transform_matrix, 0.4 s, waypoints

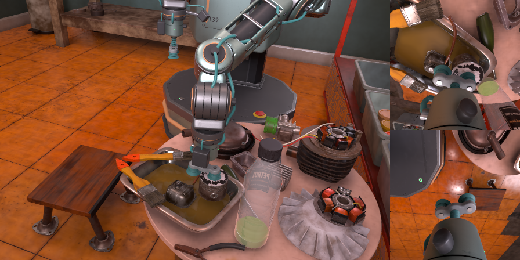R 352 -119 493, 0 0 -100, 94 35 0, 40. L 684 92 348, 1 0 -100, 0 100 0, 0. Camera 1211 224 812, -81 -24 -53, -32 94 6
right matrix: -0.345 0.938 -0.003 0.352 0.938 0.345 -0.004 -0.119 -0.003 -0.004 -1.000 0.493; gripper: 0.040
left matrix: -1.000 0.003 0.005 0.684 0.003 1.000 0.000 0.092 -0.005 0.000 -1.000 0.348; gripper: 0.000

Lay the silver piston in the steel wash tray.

right matrix: -0.346 0.938 -0.002 0.352 0.938 0.346 -0.004 -0.119 -0.003 -0.004 -1.000 0.493
left matrix: -1.000 0.003 0.008 0.684 0.003 1.000 -0.021 0.092 -0.008 -0.021 -1.000 0.325
